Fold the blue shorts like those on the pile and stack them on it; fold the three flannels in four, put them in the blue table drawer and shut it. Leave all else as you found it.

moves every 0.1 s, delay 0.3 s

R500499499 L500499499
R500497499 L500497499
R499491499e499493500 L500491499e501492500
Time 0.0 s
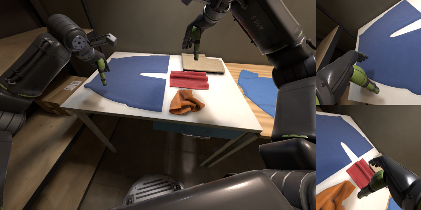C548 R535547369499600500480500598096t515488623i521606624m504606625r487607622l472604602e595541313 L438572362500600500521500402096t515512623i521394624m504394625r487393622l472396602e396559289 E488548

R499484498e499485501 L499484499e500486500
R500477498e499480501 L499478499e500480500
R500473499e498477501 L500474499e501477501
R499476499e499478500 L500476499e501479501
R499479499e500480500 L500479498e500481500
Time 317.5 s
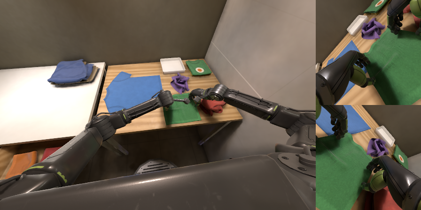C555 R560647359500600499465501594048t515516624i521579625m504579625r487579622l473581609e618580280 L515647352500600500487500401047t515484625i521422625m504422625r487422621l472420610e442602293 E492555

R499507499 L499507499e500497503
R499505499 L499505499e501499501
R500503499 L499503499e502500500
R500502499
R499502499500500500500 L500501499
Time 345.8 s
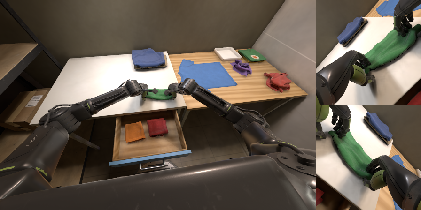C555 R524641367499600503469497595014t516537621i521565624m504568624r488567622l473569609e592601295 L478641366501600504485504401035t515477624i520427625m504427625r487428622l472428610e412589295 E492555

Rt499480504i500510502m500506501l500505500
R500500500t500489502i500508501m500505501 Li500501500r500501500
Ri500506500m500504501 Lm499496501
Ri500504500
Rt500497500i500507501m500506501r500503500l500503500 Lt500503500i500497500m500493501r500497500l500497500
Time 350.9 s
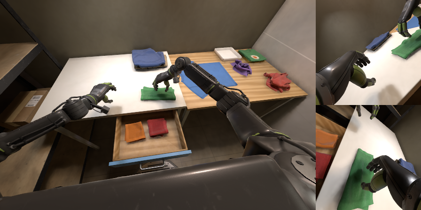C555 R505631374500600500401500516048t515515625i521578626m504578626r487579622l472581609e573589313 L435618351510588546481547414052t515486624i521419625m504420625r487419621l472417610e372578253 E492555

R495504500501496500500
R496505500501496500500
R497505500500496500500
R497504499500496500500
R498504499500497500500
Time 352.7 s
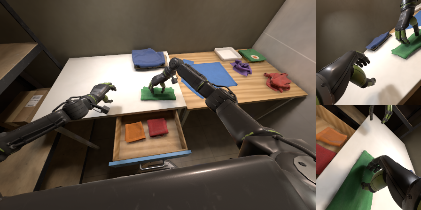C555 R500637375500600500400500499048t515515625i521578626m504578626r487579622l472581609e564588315 L435618351510588546481547414052t515486624i521419625m504420625r487419621l472417610e372578253 E492555

R506496503500500502500 L513499512499501501500
R508495506500501503500 L517500518498501501500e511504526
R509495507500501504500 L520501522498500501500e514504530
R509495507500500504500 L522501524498500501500
R509495507500500504500 L524502526498501501500
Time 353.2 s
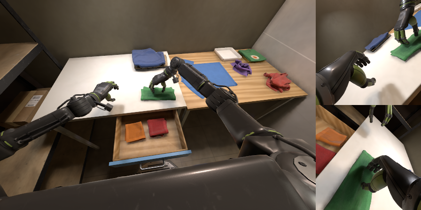C555 R502636377498600500400498499048t515515625i521578626m504578626r487579622l472581609e564588316 L439619356510589545480546413052t515486624i521419625m504420625r487419621l472417610e375580260 E492555

R509495507500501505500 L526503527497502500500
R511495508501501506500 L527503529497501500500
R512496508501501506500 L527504529497501501500
R511496508500501506500 L527506528497501501500
R511497508500501506500 L526506528497502501500
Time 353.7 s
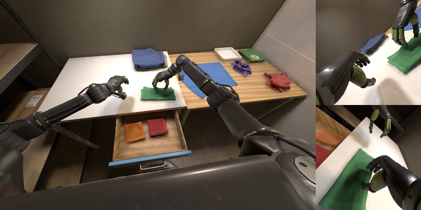C555 R506634381490599500401490500048t515515625i521578626m504578626r487579622l472581609e565587316 L451621369510591540478541412052t515486624i521419625m504420625r487419621l472417610e384583273 E492555

R510497507500501506500 L524507527497502501500
R509498506500501506500 L522508524497501501500e530495525
R509499506500500506500 L520508522497501501500
R508500505500500505500 L518508520498501501500
R507500503500501503500 L516509517498501501500
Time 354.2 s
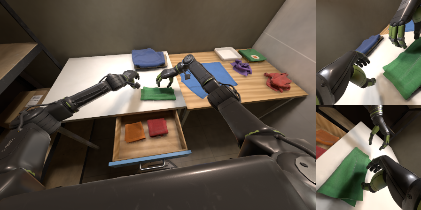C555 R511633386478598501403478502048t515515625i521578626m504578626r487579622l472581609e565586316 L465625385509594534475535410052t515486624i521419625m504420625r487419621l472417610e400583289 E492555

R506502503500501502500 L514508514498501501500
R506502503500501502500 L512509511498501501500
R504502501500500502500 L509510509498501500500
R502502498e482482506 L507510508
R500500496500500501500e492492502 L506508506499500500500
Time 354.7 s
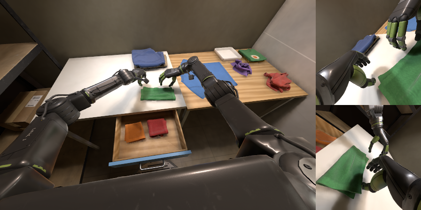C555 R515634389470595501405470503048t515515625i521578626m504578626r487579622l472581609e560582318 L474631395508596528473530408052t515486624i521419625m504420625r487419621l472417610e414581299 E492555

R501500496 L505507504499500501500
L503502502
hold
L500499498
hold
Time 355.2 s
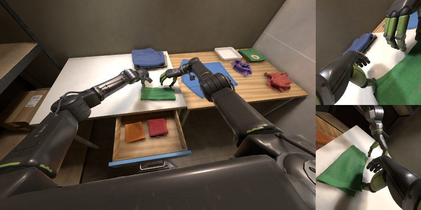C555 R516635390468595501405468503048t515515625i521578626m504578626r487579622l472581609e554575321 L478636399508596526472527408052t515486624i521419625m504420625r487419621l472417610e424581302 E492555

R500498496
hold
hold
L499499498
hold
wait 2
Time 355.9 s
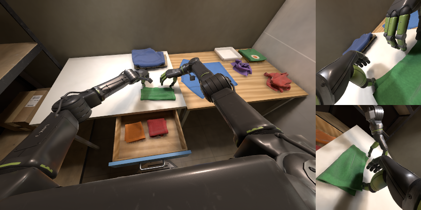C555 R516635389468595501405468503048t515515625i521578626m504578626r487579622l472581609e554575321 L478636399508596526472527408052t515486624i521419625m504420625r487419621l472417610e424582302 E492555

R500499499500503500500e510513495
R499499499500505500500e522527488
R499499498501507499500e524530487
R499498499501508499500
R499497501501510500500
R498498502500511500500 L499500498
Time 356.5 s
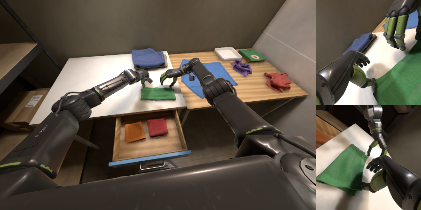C555 R516635390469595502405468507048t515515625i521578626m504578626r487579622l472581609e559581318 L478636399508596526472527408052t515486624i521419625m504420625r487419621l472417610e424582302 E492555

R499499501500512499500
R499499501500513499500 L499500499
R499499500501513499500 L500500499
R499499500501512499500
R499500499500509499500 L500500498
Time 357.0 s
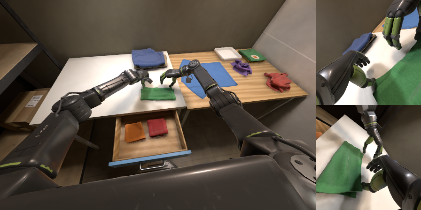C555 R516636392471595508408470525048t515515625i521578626m504578626r487579622l472581609e568592312 L477637399508596526472527408052t515486624i521419625m504420625r487419621l472417610e424582302 E492555

R499501499500505500500 L499501498
R499503498 L499503499
R499503498 L500503499
R499503499 L500502498
R500502499 L499501498
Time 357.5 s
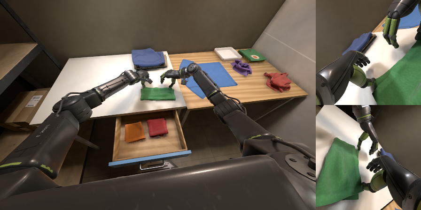C555 R516636392475596513414471542048t515515625i521578626m504578626r487579622l472581609e573597307 L477637399508596526472527408052t515486624i521419625m504420625r487419621l472417610e424582302 E492555

hold
hold
L498499499
R501499499
R502499499 L497499499
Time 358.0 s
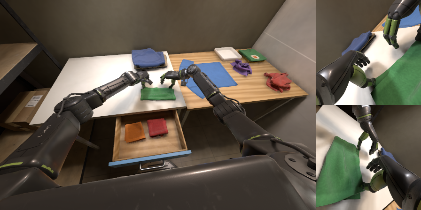C555 R516638392474596513414471542048t515515625i521578626m504578626r487579622l472581609e573598307 L477639399508596526472527408052t515486624i521419625m504420625r487419621l472417610e425583302 E492555

R503498498 L497499498
R502498498 L497499498
R502499498 L497499498
R502499499 L497499499t501501500
R502499499 L497499499
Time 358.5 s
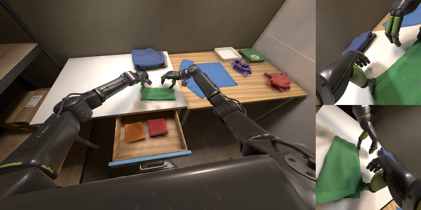C555 R517638392474596513414471542048t515515625i521578626m504578626r487579622l472581609e573598307 L476639399508596526472527408052t515486624i521419625m504420625r487419621l472417610e425583302 E492555

R502498499 L497498499500501500500
L497498499
R501499498 Lt499500500
R500498498 L499498498
R500494499 L499494498
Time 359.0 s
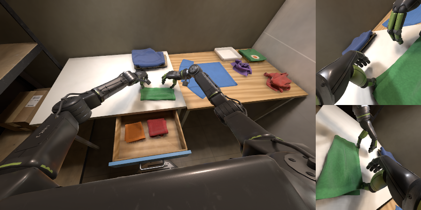C555 R518638392474596513414471542048t515515625i521578626m504578626r487579622l472581609e574598307 L475639399508596526471527408052t516487624i521419625m504420625r487419621l472417610e424583301 E492555

R499489499 L499489498
R498486497 L498486498
R497485496 L497485498
R497484496 L497484498
R497485496 L498485498
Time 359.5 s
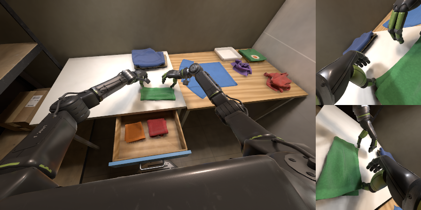C555 R518635392474596513414471542048t515515625i521578626m504578626r487579622l472581609e575597306 L474636399508596526471527408052t515487624i521419625m504420625r487419621l472417610e422581301 E492555

R498491497 L498491498
R499496498
hold
hold
hold
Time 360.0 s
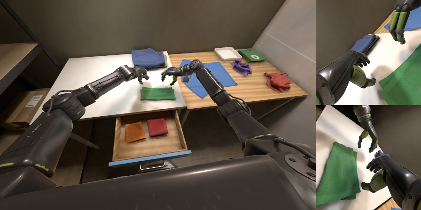C555 R517630391474596513414471542048t515515625i521578626m504578626r487579622l472581609e577596307 L473630399508596526471527408052t515487624i521419625m504420625r487419621l472417610e420579302 E492555

hold
R499499498
R498499498
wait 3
R499500500 L499500496
R499502502 L498502493
R500504503 L497504490
R500506503 L497506489
